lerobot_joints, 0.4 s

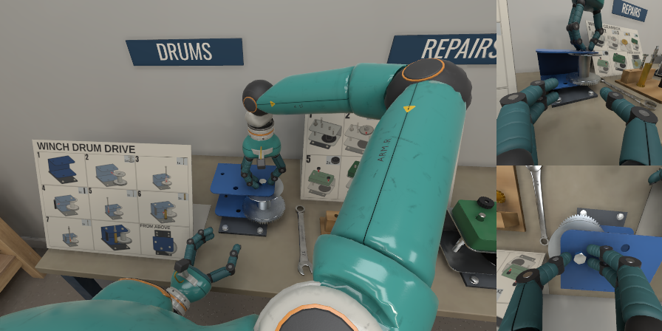R joints 111 67 -102 96 -74 72 142, 502 -243 143, -1 -1 -100, 10 100 -1, 22, tips 0 -20 146, 12 19 147, -12 20 147. L joints 13 11 -55 112 -56 -26 148, 375 -123 76, 79 -61 0, -61 -79 -1, 62, tips 0 40 146, 12 -39 147, -12 -39 147. Torso joints 463. Base. Camera -11 -182 648, 75 -4 -66, -10 -99 -6
{"right_j1.pos": 110.8, "right_j2.pos": 67.0, "right_j3.pos": -102.2, "right_j4.pos": 96.4, "right_j5.pos": -73.9, "right_j6.pos": 71.6, "right_j7.pos": 142.5, "right_grip.pos": 18, "right_thumb_x.pos": 0.0, "right_thumb_y.pos": -20.2, "right_thumb_z.pos": 145.7, "right_index_x.pos": 11.5, "right_index_y.pos": 18.9, "right_index_z.pos": 146.8, "right_middle_x.pos": -11.5, "right_middle_y.pos": 19.8, "right_middle_z.pos": 146.9, "left_j1.pos": 12.7, "left_j2.pos": 10.7, "left_j3.pos": -54.8, "left_j4.pos": 112.3, "left_j5.pos": -55.8, "left_j6.pos": -26.2, "left_j7.pos": 147.8, "left_grip.pos": 49, "left_thumb_x.pos": 0.0, "left_thumb_y.pos": 40.2, "left_thumb_z.pos": 145.7, "left_index_x.pos": 11.5, "left_index_y.pos": -38.9, "left_index_z.pos": 146.6, "left_middle_x.pos": -11.5, "left_middle_y.pos": -39.1, "left_middle_z.pos": 146.9, "t1.pos": 463.4, "forward.pos": 0.0, "left.pos": 0.0, "turn_left.pos": 0.0}

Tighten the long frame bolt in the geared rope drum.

{"right_j1.pos": 108.3, "right_j2.pos": 67.2, "right_j3.pos": -98.2, "right_j4.pos": 96.4, "right_j5.pos": -75.6, "right_j6.pos": 73.5, "right_j7.pos": 93.3, "right_grip.pos": 18, "right_thumb_x.pos": 0.0, "right_thumb_y.pos": -20.0, "right_thumb_z.pos": 145.9, "right_index_x.pos": 11.5, "right_index_y.pos": 18.8, "right_index_z.pos": 146.9, "right_middle_x.pos": -11.5, "right_middle_y.pos": 19.7, "right_middle_z.pos": 147.2, "left_j1.pos": 12.8, "left_j2.pos": 10.7, "left_j3.pos": -54.8, "left_j4.pos": 112.4, "left_j5.pos": -55.7, "left_j6.pos": -26.3, "left_j7.pos": 147.8, "left_grip.pos": 50, "left_thumb_x.pos": 0.0, "left_thumb_y.pos": 40.6, "left_thumb_z.pos": 145.7, "left_index_x.pos": 11.5, "left_index_y.pos": -39.2, "left_index_z.pos": 146.7, "left_middle_x.pos": -11.5, "left_middle_y.pos": -39.0, "left_middle_z.pos": 147.0, "t1.pos": 463.0, "forward.pos": -0.1, "left.pos": 0.0, "turn_left.pos": 0.0}
